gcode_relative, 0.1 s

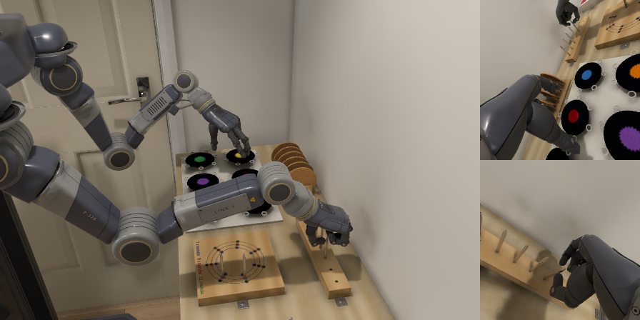R 694 -180 75, 10 0 -100, 100 0 10, 7, tips 17 31 107, 18 63 108, 7 44 74, -10 40 66, -21 39 59. L 515 209 130, 19 -1 -98, -69 71 -14, 96, tips 15 12 123, 23 -106 124, 6 -106 125, -10 -40 66, -21 -39 60. Base. Camera 402 -830 704, 12 86 -50, 99 -15 -3

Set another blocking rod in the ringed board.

T1 G91 G1 X0.0 Y0.0 Z0.0 A0.0 B0.0 C0.0 S0.9
T1 M100 (index) 0.0 -1.1 0.1
